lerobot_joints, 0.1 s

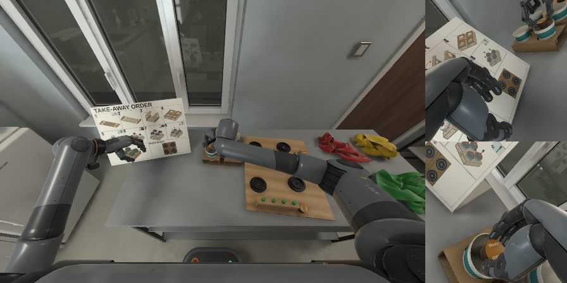R joints 48 38 -66 102 30 -62 53, 583 6 102, 0 0 -100, 91 42 0, 29, tips 16 24 123, 25 68 125, 6 69 124, -14 43 57. L joints -5 37 14 114 72 -72 -32, 508 341 134, 13 -21 -97, -77 60 -23, 44, tips 17 -17 124, 26 -77 124, 6 -77 124, -15 -77 121. Torso joints 740. Base. Head 0 49. Camera 128 0 653, 66 0 -75, 0 -100 0
{"right_j1.pos": 48.4, "right_j2.pos": 37.6, "right_j3.pos": -66.2, "right_j4.pos": 102.2, "right_j5.pos": 30.2, "right_j6.pos": -61.9, "right_j7.pos": 53.1, "right_grip.pos": 30, "right_thumb_x.pos": 16.5, "right_thumb_y.pos": 23.6, "right_thumb_z.pos": 123.5, "right_index_x.pos": 25.5, "right_index_y.pos": 68.4, "right_index_z.pos": 124.6, "right_middle_x.pos": 5.6, "right_middle_y.pos": 69.2, "right_middle_z.pos": 124.5, "right_ring_x.pos": -13.5, "right_ring_y.pos": 42.5, "right_ring_z.pos": 57.0, "left_j1.pos": -5.0, "left_j2.pos": 37.3, "left_j3.pos": 13.8, "left_j4.pos": 114.3, "left_j5.pos": 72.4, "left_j6.pos": -72.1, "left_j7.pos": -32.1, "left_grip.pos": 46, "left_thumb_x.pos": 16.7, "left_thumb_y.pos": -17.0, "left_thumb_z.pos": 123.6, "left_index_x.pos": 26.3, "left_index_y.pos": -77.2, "left_index_z.pos": 124.3, "left_middle_x.pos": 5.6, "left_middle_y.pos": -77.1, "left_middle_z.pos": 124.4, "left_ring_x.pos": -15.3, "left_ring_y.pos": -77.2, "left_ring_z.pos": 121.4, "t1.pos": 740.5, "forward.pos": 0.0, "left.pos": 0.0, "turn_left.pos": 0.0, "pan.pos": 0.0, "tilt.pos": 48.7}

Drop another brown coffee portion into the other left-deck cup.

{"right_j1.pos": 48.4, "right_j2.pos": 37.6, "right_j3.pos": -66.2, "right_j4.pos": 102.2, "right_j5.pos": 30.2, "right_j6.pos": -61.9, "right_j7.pos": 53.1, "right_grip.pos": 15, "right_thumb_x.pos": 17.0, "right_thumb_y.pos": 27.6, "right_thumb_z.pos": 122.9, "right_index_x.pos": 25.5, "right_index_y.pos": 66.4, "right_index_z.pos": 124.1, "right_middle_x.pos": 5.6, "right_middle_y.pos": 67.2, "right_middle_z.pos": 123.9, "right_ring_x.pos": -13.5, "right_ring_y.pos": 42.6, "right_ring_z.pos": 57.7, "left_j1.pos": -5.0, "left_j2.pos": 37.3, "left_j3.pos": 13.8, "left_j4.pos": 114.2, "left_j5.pos": 72.4, "left_j6.pos": -72.1, "left_j7.pos": -32.1, "left_grip.pos": 46, "left_thumb_x.pos": 16.7, "left_thumb_y.pos": -17.2, "left_thumb_z.pos": 123.6, "left_index_x.pos": 26.6, "left_index_y.pos": -76.6, "left_index_z.pos": 124.3, "left_middle_x.pos": 5.6, "left_middle_y.pos": -76.6, "left_middle_z.pos": 124.4, "left_ring_x.pos": -15.5, "left_ring_y.pos": -76.8, "left_ring_z.pos": 121.3, "t1.pos": 740.5, "forward.pos": 0.0, "left.pos": -0.1, "turn_left.pos": 0.0, "pan.pos": 0.0, "tilt.pos": 48.7}
